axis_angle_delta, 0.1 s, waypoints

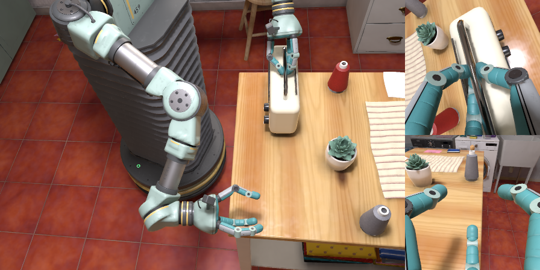R 620 -433 112, 90 41 -14, 30 -83 -47, 75, tips 0 -45 147, 39 23 147, -39 22 147. L 561 -18 178, 32 -63 -71, -90 -43 -3, 0, tips 0 11 145, 4 -5 145, -4 1 144. Camera 723 -705 965, -32 43 -84, 90 42 -12

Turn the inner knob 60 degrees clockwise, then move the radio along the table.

right position: -0.1 0.1 0.1; gripper: 7.5; thumb: 0.0 0.0 0.0; index: 0.0 0.0 0.0; middle: 0.0 0.0 0.0
left position: 0.0 0.0 -0.6; rotation: -0.29 0.24 0.93 0.6; gripper: 2.2; thumb: 0.0 -2.1 -1.3; index: -2.5 1.6 -2.2; middle: 2.4 1.0 -1.9
